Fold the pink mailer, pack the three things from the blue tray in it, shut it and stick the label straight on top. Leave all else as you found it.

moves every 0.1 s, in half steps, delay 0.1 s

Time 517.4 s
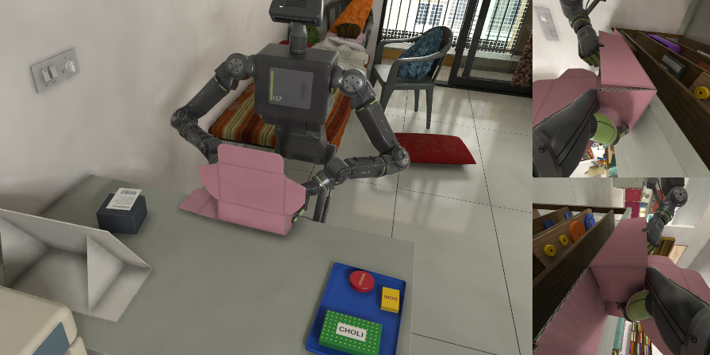C533 R476720549482558420595489470000t513544621i517555625m507545563r490543556l478542551e425697658 L528719530472567432595509470004t514463624i520445624m504442624r488441621l473439609e624701595

hold
L496502487488506502500t504473488i499509496m500503498r500503499l500502500
L492506475477510499500t503478491i499506497m500502499r500502500
L494512481483508499500t502482493i499505498m500501500
L498526492t500485494i499505498
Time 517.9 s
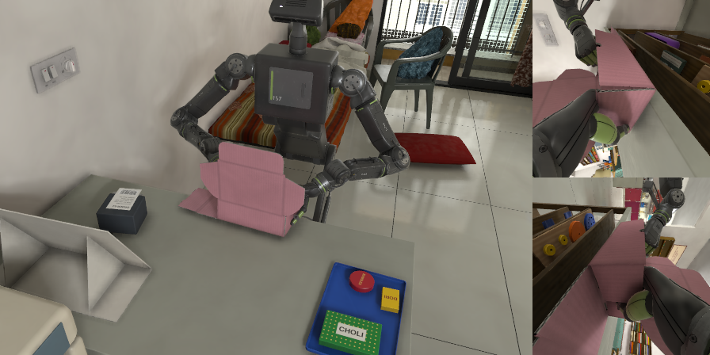C533 R476720549481557420595489470000t513544621i517555625m507545563r490543556l478542551e425697658 L527719527470561427594505466005t516462624i521444624m504442624r487440622l473440609e624700593

L501534497t499486495i499504499
L501540497t500487496
L501540497t501488496i500503499m500501499
L504538499t501488496
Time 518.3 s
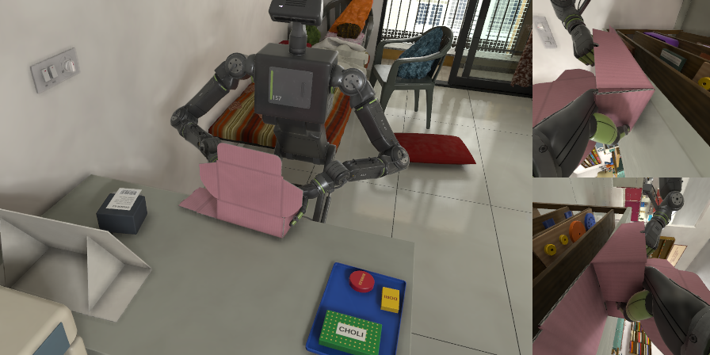C533 R476720550481557420595489470000t513544621i517555625m507545563r490543556l478542551e425697658 L526720527470563428594506466006t516463624i521444624m504442625r487441622l473440609e623700593

Rt503526486 Lt501489496i500502499
hold
hold
L504540499t500490497
L504544499
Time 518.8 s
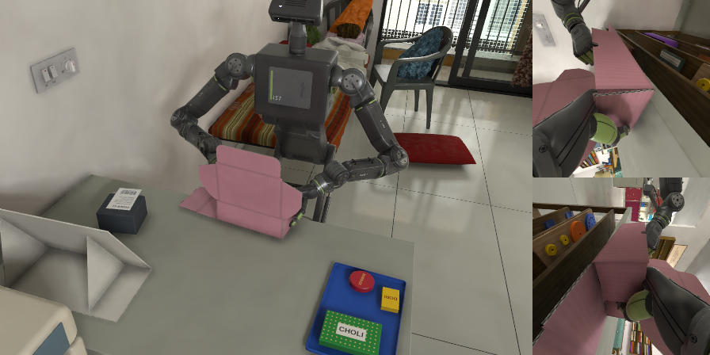C533 R476721550481558421595489470000t513544621i517555625m507545563r490543556l478542551e425697658 L526720526471564429594505466006t516464624i521444624m504441624r487441622l473440609e622700592

L506546500
hold
hold
L507528502493504504500
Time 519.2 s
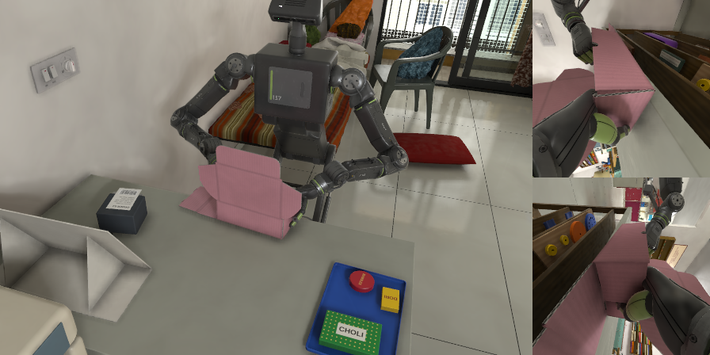C533 R476721550481558421595489470000t513544621i517555625m507545563r490543556l478542551e425698658 L526720526471564429594506467006t516464624i521444624m504441624r487441622l473440609e622700592

L510514505500504506500t502481493i499506498m500503499r500503499
L508498506501504510500t504470486i499512495m500506498r500504498l500502499
L506488506502504508500t505466483i499513494m500506497r501505498
L502488508500504506500t505465482i500514494m500507497
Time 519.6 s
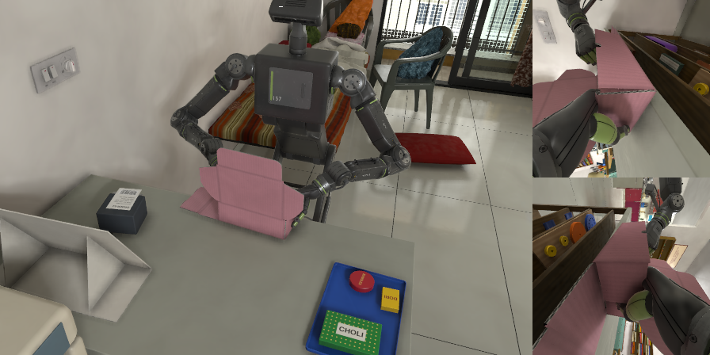C533 R477721549482558421595489470000t513544621i517555625m507545563r490543556l478542551e425698657 L528720527470568434594509466004t515463624i520445624m504443624r487441621l473440609e624699592

Lr501504499
hold
Ll499502500
hold
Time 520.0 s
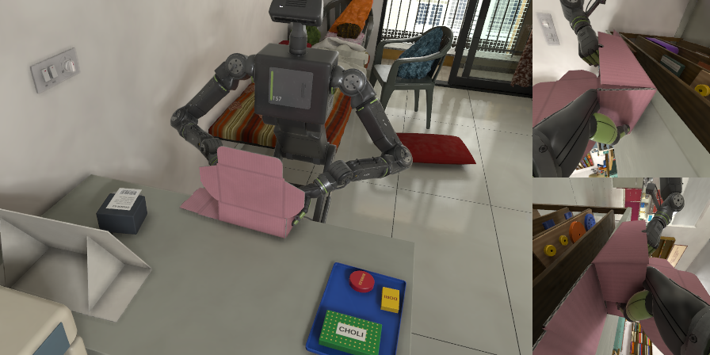C533 R476721549482558421595489470000t512544621i517555625m507545563r490543556l478542551e425697657 L528719527469567433593509465004t516463624i523446624m503443624r488441622l473440609e625698592

Li497513494m501506497
hold
L499496503
L498496501499502503500t503469485i500512495m500505498l500503499
L496500489488504502500t502474489i500509497m500504499
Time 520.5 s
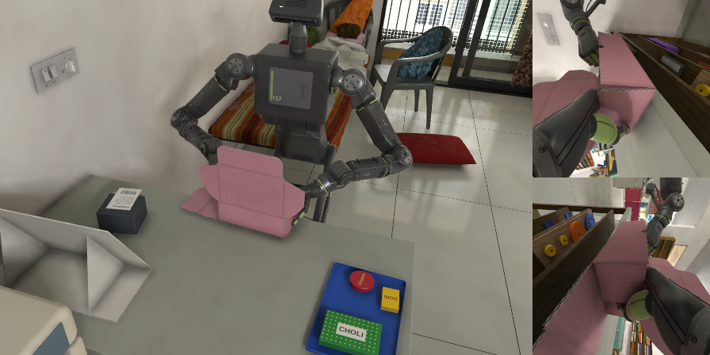C533 R476721549482558421595489470000t512544621i517555625m507545563r490543556l478542551e425697658 L528719527469567433593509465004t515463624i520445624m504443624r488441622l473440609e625698592

L493506477479506501500t502478491i500507497m500503499r500503499l499502500
L494514483484504501500t501482493i499506498m500502499l499501500
L499526492492502501500t500484494i499505498
L503534495t500485495i499504499r500502499l500502500
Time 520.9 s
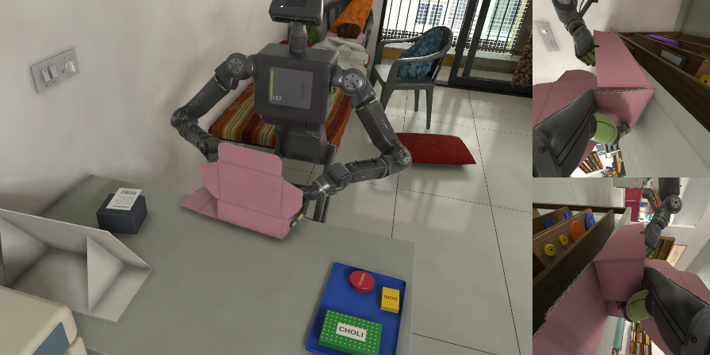C533 R476720549481558420595489470000t512544621i517555625m507545563r490543556l478542551e425697658 L526719525467561429592506462005t516463624i521444624m504442624r488441622l473440609e624698591

L503540495t500486495m500502499
L503538497t501487496i500504499
Li500503499m500501500
Lt500488496r500502499
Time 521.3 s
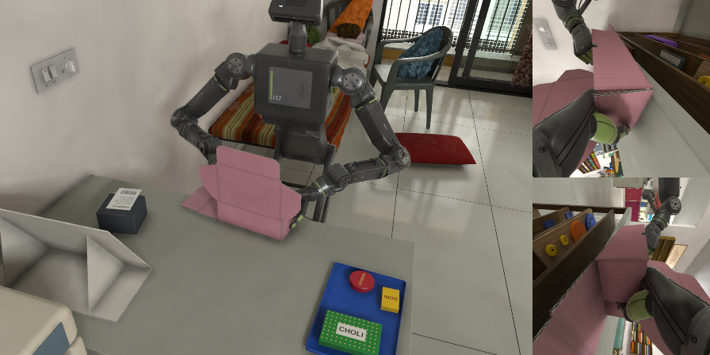C533 R476721550481558421595489470000t513544621i517555625m507545563r490543556l478542551e425697658 L526720524468564430593506463006t516464624i521444625m504442624r488441622l473440610e623698590

L506534498
hold
hold
hold
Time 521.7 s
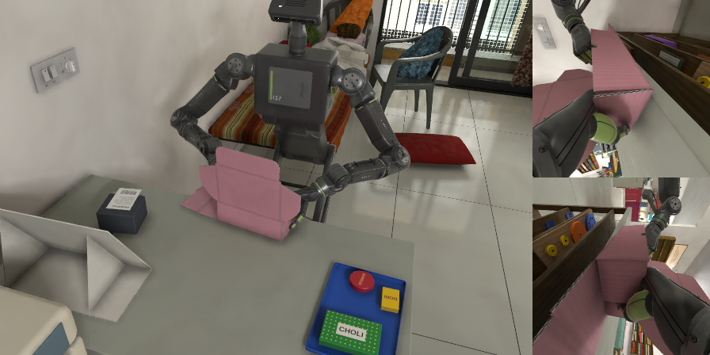C533 R476721550481558421595489470000t513544621i517555625m507545563r490543556l478542551e425697657 L526720524468564430593505463006t516463624i521443625m504441625r487440622l473440610e623698590

Lt501489497r500502499
hold
hold
R500502487506502500500t502524487i505470483 L501522497492504501500t501487495i500504498m500502499
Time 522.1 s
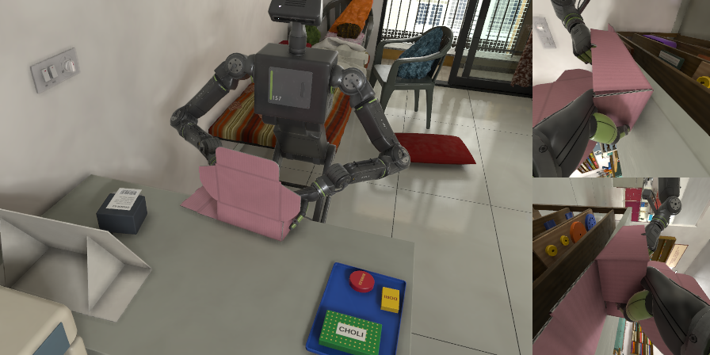C533 R476721550481558421595489469000t513544621i517555625m507545563r490543556l478542551e425697657 L526720524468564430593505463006t515463624i521443625m504441625r487440622l473440610e623698590

R498502480512506498500t502522489i505473485 L499510496496502495500t502480492i500508497m501504498l500503499
R494500477516508499500t501519491i504475487 L496496495498502494500t502479491i500509497
R493500479516508499500t501518492i504476488 L493484498499500496500t501484494i499507498m500503499l500501500
R494500489t501517492i504477489 L496484499497500499500t500495499i499502499m499501500r500501500l500499500
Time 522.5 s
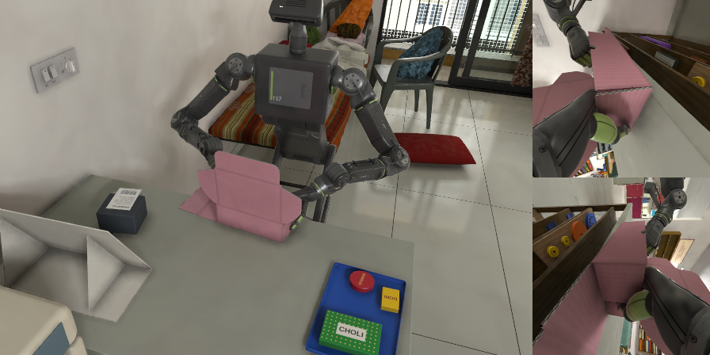C533 R475721547479565427593490465000t512544621i517555625m507545563r490543556l478542551e426698653 L526721523472568432593501463005t516463624i521443625m504442625r487441621l473442609e621698588

R497500499502502499500t501516492i504478489 Lt500502500i500499499m499499500r500499500l500498500
Rt501516493i504478490 Lt500503500i500497500m500496500r500496500l500496500
Ri504479490 Lt499503500i500496500m500495500r500495500l500495500
Lm500497500r500497500
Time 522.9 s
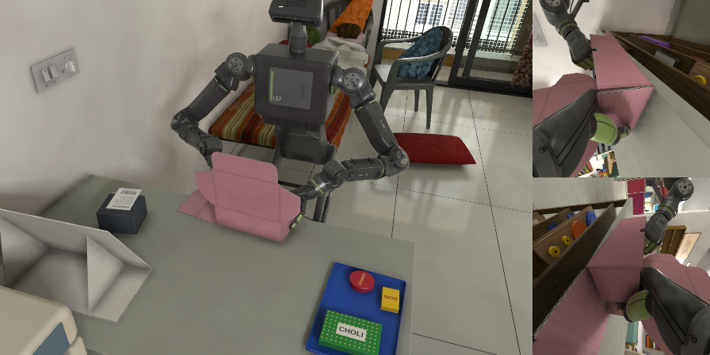C533 R474721545478568430592491462000t512543621i516555625m507545563r490543556l478542551e426698651 L525719523473567431593500463011t516466624i521441625m504440625r487439621l473439609e621697587

Rt501516493 Li500499500
Ri503480491
L501494502504500499500t500506499i500495500m500495500r500495500l500493500
L495476504519498494500t499508500i500493501m500494501r500494500l499492500
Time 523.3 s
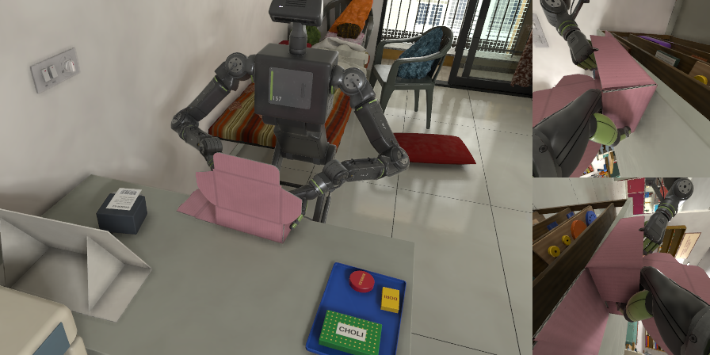C533 R474721545478567430592491462000t512543622i519555625m507545563r490543556l478542551e426698651 L525719523473567431593500463014t516468625i521439625m504437625r487437621l473436609e621697587

L491456505536496486500t499506500l499495500
Ri500482491 L489446506543494484500t499509500i500491500m500492500r500492500l499492500
L490442508547494483500t500505500i500495500m500495500r500495500l500496500
L490444508547496483500t500512500i500489500m500489500r500490500l500490500
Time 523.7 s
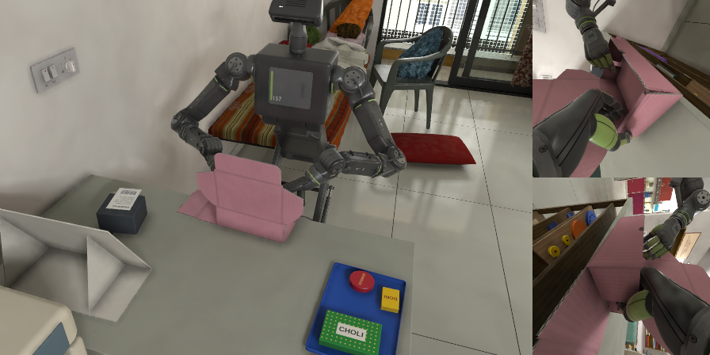C533 R474722545478568430592491462000t511543621i516555625m507545563r490543556l478542551e426698651 L524711525482585451594500466034t515478624i521429625m503429625r487428621l472426609e615692578

Rt504515493i504481491 L486446509548496484500t500505500i500495500m501496500r500496500l500496500
L473462515542496488500t500513500i500487500m501488500r500488500l500490500
L461480521537496490500t500504500i500496500m500496500r500496500l500496500
L453492524535496493500t500514500i500486500m500486500r500486500l500490499
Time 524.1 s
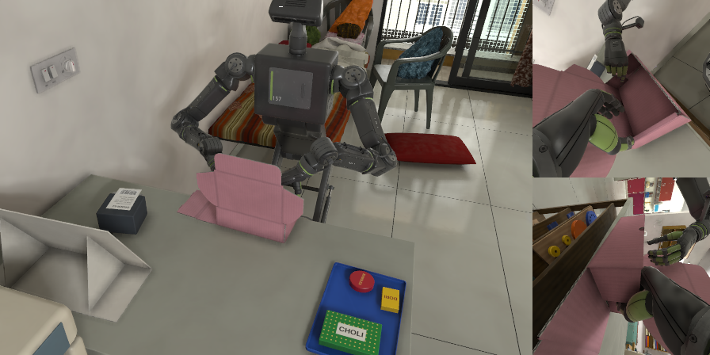C533 R474722545478568430592491462000t511543621i516555625m507545563r490543556l478542551e426698651 L518702529494599486595501469058t515490624i521417625m504417626r487417621l472415610e599683565

L452494522532496494500t500510500l500492498
L471498516520496496500
L492498507l500496499
hold
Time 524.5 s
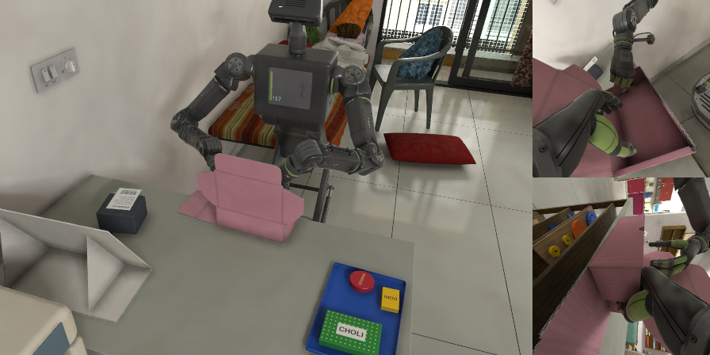C533 R474722545478568430592491462000t511543621i516555625m507545563r490543556l478542551e426698651 L512701533498600502596503471077t515499625i521407625m504407626r487407621l473410609e591681563

R503500501 L503498501
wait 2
L503498501
L505498503
hold
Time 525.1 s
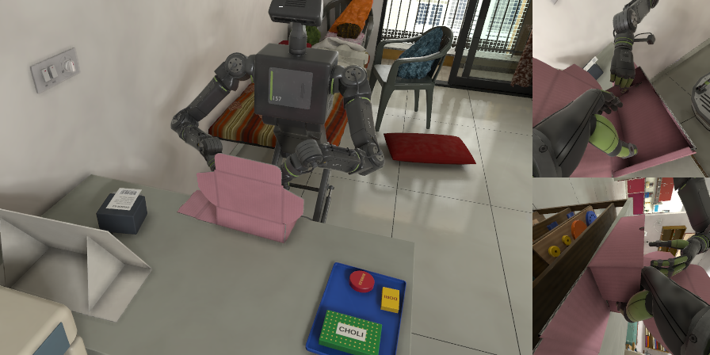C533 R474722545478567430592491462000t511543621i516555625m507545563r490543556l478542551e426698651 L512701533497600501596503471078t515500624i521407625m504407625r487407621l472405607e591681563

hold
hold
L506534500
L510570497501500502500
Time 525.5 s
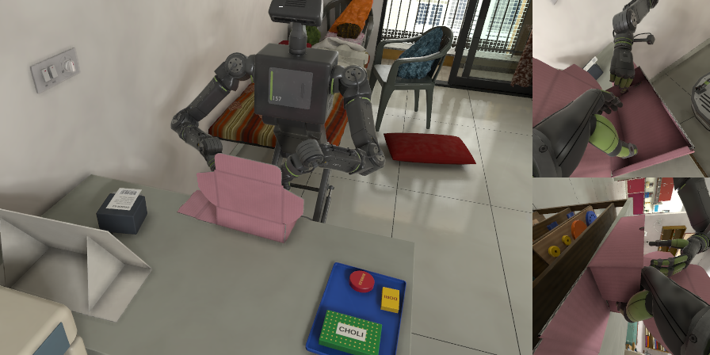C533 R474722545478567430592491462000t511543621i516555625m507545563r490543556l478542551e426698651 L512702533497600501596503471078t515500624i521407625m504407625r487407621l472405607e591681563

Rt504516493i503482492 L508586498
Rt503513495i502486494 L504582499
R502498499503498501500t500504499i499494498 L501564502498500501500
R502498499505496503500t498499500i495501500 L501548502
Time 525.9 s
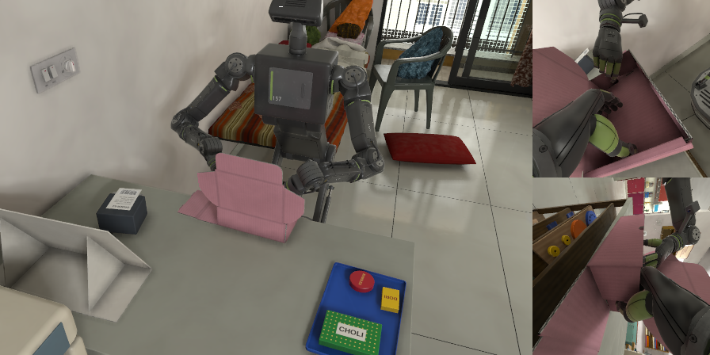C533 R474722545478568430592491463000t512543621i519555625m507545563r490543556l478542551e426698651 L513720532496600502596504471078t515500624i521407625m504407625r487407621l472405607e593688567

R501492497t501497500i499503500 L503534501
R502488499504498501500t501500499i499500499 L503526503
R502474499516500499500t500499500i499501500 L505528503
R502458499528502495500t500494501i499506500m500500501r500500501l500500501
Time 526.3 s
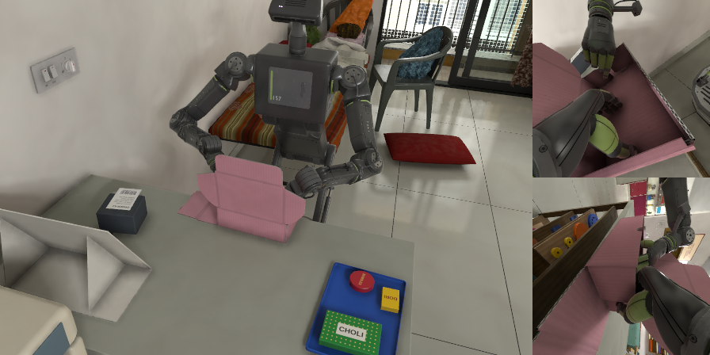C533 R474719545479572434593494463000t511540621i516557625m507545563r490543556l478542551e425695647 L513724533497600500596503472081t515502624i521407625m504407625r487407621l472405607e592690569

R502448499532502494500t502480502i499517500m500499505r500500503 Lt500496501
R500450500534504493500t503490502i499508500m500499504r500497505l501498505
R494452506532506489500t503483502i500514501m500499507r500498506l500499503 Lt500495501
R486456515529508484500t502494501i500505501m500500506r500499503l501497504
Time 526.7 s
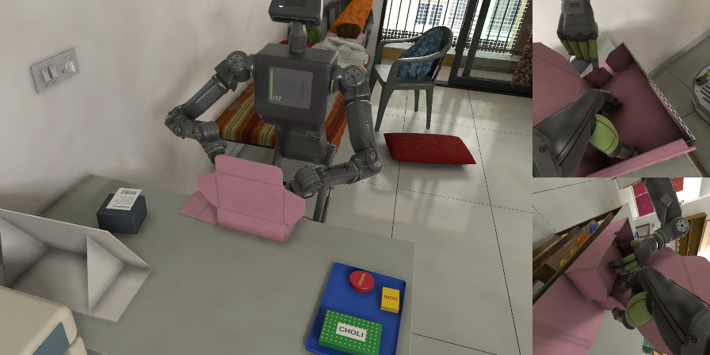C533 R474710546481585452592497460015t513526624i515569625m507544567r490541560l478540554e423689638 L513724532497600500596502472080t515502624i521407625m505407625r487407621l472405607e592690569

R473464528520510477500t501484500i500514500m500500505r500500502l501498503 Lt500495500m499500500
R464476539510514473500t501497500i500502500m500500503r500500502l501499503 Lt499494501
R460484545507516470500t501487500i500512500m500500502
R458486545505516471500t500496500i500503500r500500502 Lm499500501
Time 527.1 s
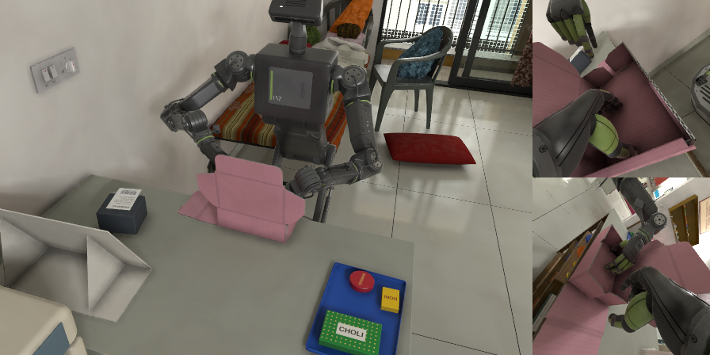C533 R468703554494593464586487451032t515514624i515579626m507544573r490540563l479538558e419685641 L513724532498600500596502471080t515502624i521407625m504406625r487407621l472405607e592690569

R455488544505516471500t500485500i500515500r500500502l500501501e477494579 Lt500493501m499500501
R457488543505514471500t500495500i500505500r500500502e481492578
R456488546505516471500t500486500i500514499
R458488545505516471500t500492500i500507500 Lt500492501
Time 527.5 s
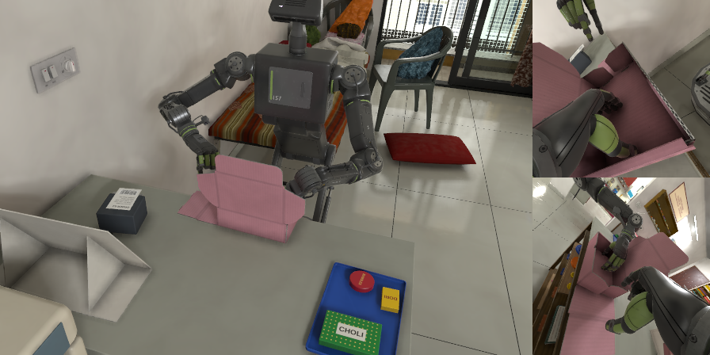C533 R459700565511594467575470441050t515503625i515591626m507544574r490540566l479539559e414684658 L513724532498600500596502471080t515501624i521407625m504406625r487407621l472405607e592690569

R457486543505516469500t500487498i500512498 Lt500492500
R460488538503514472500i500507498
R476494523503508484500
R492498507 Lt500491501m499501501
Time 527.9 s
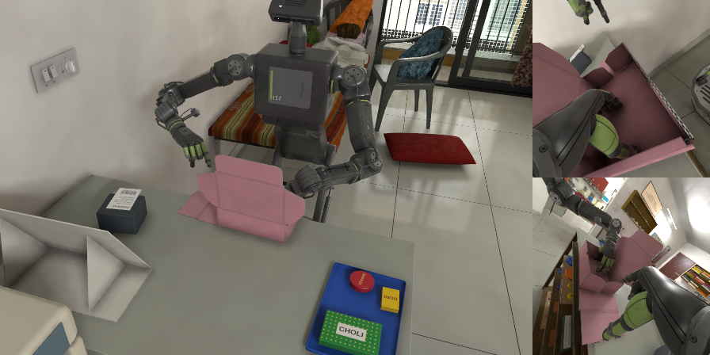C533 R451698574527590467560457432070t515489623i515605624m507544574r490540566l479539559e411678675 L513724532497600500596502471080t515501624i521407625m504406625r487407621l472405607e593690569

hold
hold
Lm499502501
Ri501500500m499500504r500500501
Ri503500500m499503521r500498512l501498506 Lt500490502
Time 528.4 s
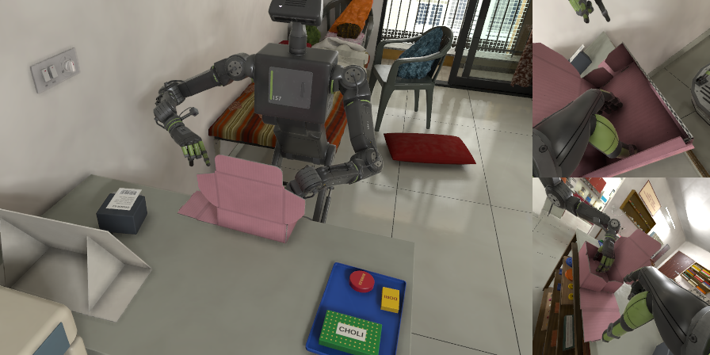C533 R450698575527591468559458432072t515488623i515606624m507544574r490540566l479539559e411677677 L513724532497600500596503471080t515501624i521407625m504406625r487407621l472405607e593690569

Ri505500500m498524542r498512541l501500526
Ri505502500m498548544r496539553l497523546 Lm499502500
Rm499557527r497564539l491557538
Rr500547516l492558516
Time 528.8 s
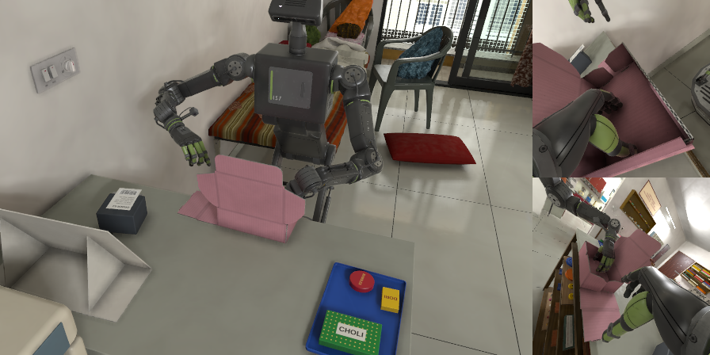C533 R450698575527591468560458432087t515488623i520603625m504577623r487563617l478549600e411677677 L513724532497600500596502471079t515501625i521407625m504406625r487407621l472405607e593690569

Rm500519500r501525500l496540496 Lt500489501
Rr501512498l500517494
R500504500499502498500 Lt500493500i500501500
R494526519494502494500r500505499l501503498e505496542 Lt500491501i500504500m500503500
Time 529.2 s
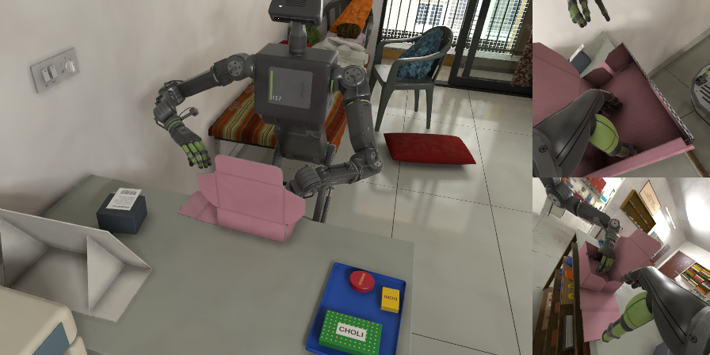C533 R450698575528590467559457432096t515488623i521605624m504606625r488604622l471603603e411677677 L513724532498600500596502471079t515501625i521407625m504406625r487407621l472405607e592690569

R486550540486504490500 Lt501486501i500507501m500505500
R481562552483506487500e552548582
R476574562480506483500e587582585 Lt500489501i500502500m500503500
R471586573477508480500e611590582 Lt500492501i500501500m501500500
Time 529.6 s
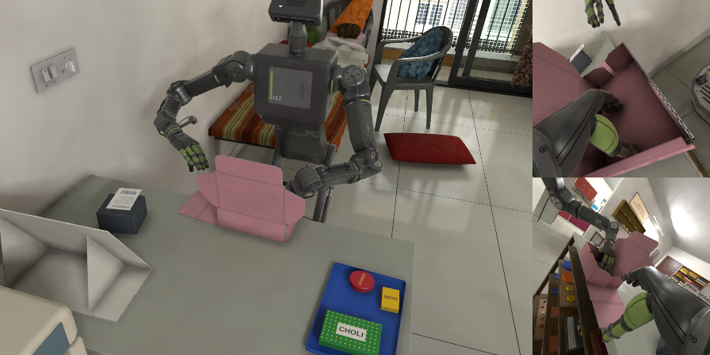C533 R447708584534584457553445435096t515488623i521605624m504606625r488607622l473601604e416682690 L513724532498600500596502472076t515500625i521410626m504410625r487407621l472405607e593690569

R470594577474508479500e618580567 Lt500494501i500499500
R475598571475508481500 Lt500495500m500498500
R491600543480508485500 Lt500496500i500498500
R507604515486510488500 Lt500497500
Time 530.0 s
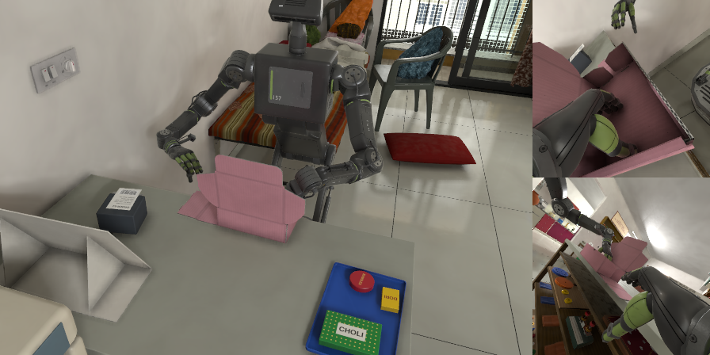C533 R442728600542568440539427444096t515488623i521605624m504606625r488607622l473601604e441699704 L513724532498600499596502472076t515500624i521410626m504409625r487407621l472405607e592690569

R518598486487508492500
R524584465489506493500e536542448
R528548436 Lt500497501i500497500
R526508420t500501500i500499500m500499500r500499500l499503499 Lt500498501
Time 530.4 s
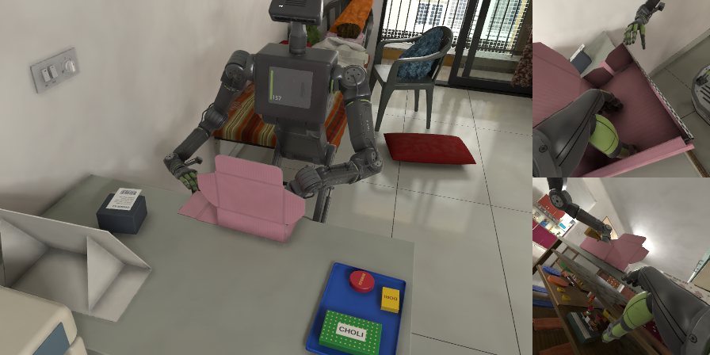C533 R446747596543559431531419450096t515488623i521605624m504606625r488607622l473601604e453710696 L513724532497600500596502472077t515501624i521410626m504408625r487407621l472405607e592690569

R513466437503498501500i500501500 Lm500499500
R496434470505496503500t500503501i500499500r500498500l499501500
R493420484506492504500t500501501m500498500 Lt500494501i500500499
R498420480508488504500t500502501i501500500m500496500r500497500l500498501e446472503 Lt500491501i500502500m500501501
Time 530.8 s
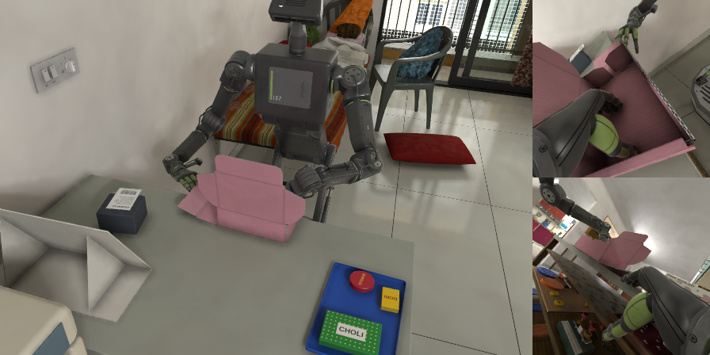C533 R447738586543561433533421449096t515489623i521601626m504605625r488605622l472604603e451712689 L513724532498600500596502472079t515502624i521408626m504408625r487407621l472405607e592690569

R506424467508484506500i500502500r500498500e434470486
R513428456509480508500t500503501i500501499m500497500r500497500l500499500 Lt500492500
R517430448511478509500t500508502i499500500m500499500 Lt500493500i501500500
R518436446511476509500t500516503i500495502m500497500r500497500l499500500 Lt500494501m500501500
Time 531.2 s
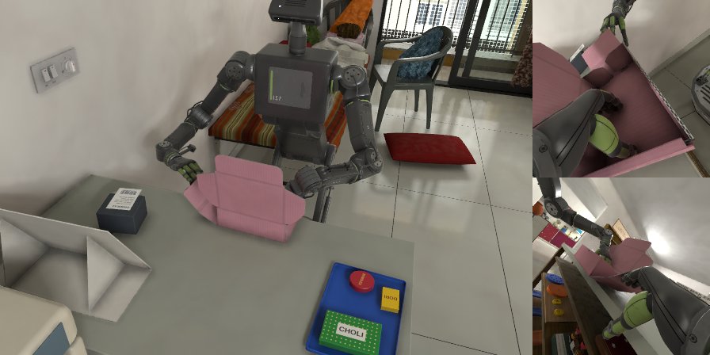C533 R449722578548567444544426449093t515492624i521600626m504599626r488602622l473598605e438706686 L513724532497600499596502472078t515501624i521409626m504407625r487407621l472405607e593690569

R523442442509472510500t501527502i500488503m500495500 Lt500495501i500499500m500500501
R526448439508470510500t501526500i500488502m500494500r500496500l499500500 Lt500496501m500500501
R531456435507470508500t501525497i500487501m500494500l500501500 Lm500499500
R535466432504470507500i500490499m500495499r500497500l500501500 Lt500496501i500499500
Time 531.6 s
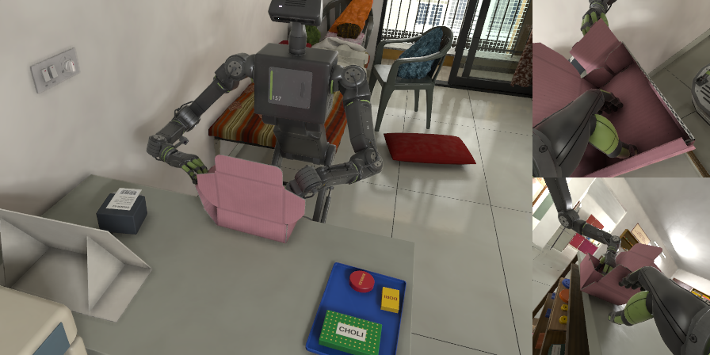C533 R455710565554575462561434456049t516524626i521585629m504591626r488597622l472596607e425699662 L513724532497600500596503472079t515502624i521408626m504408625r487407621l472405607e593690569

R540472428502468506500t499483499i500501497m500494500r500490500l500493502 Lm500499500
R543476431501470504500t499477500i500505497
R554484440493482504500t499474499i500512498m499506500r499500500l500501500
R558494452487496506500m499509500 Lt500494501i500501500
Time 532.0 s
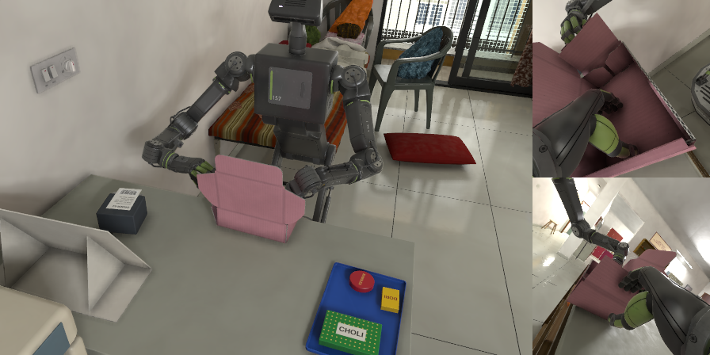C533 R462705552559576474570436469059t515511625i521585626m504586626r488589622l473587610e427695643 L513724532498600500596502472079t516502624i521408626m504408625r487407621l472405607e592690569

R537498473i500509500m500506500 Lt500493501m499500501
R514498491496502501500t500497500i500507500r500501500 Lt500492501i500502500
Ri500507499 Lm500501500
hold
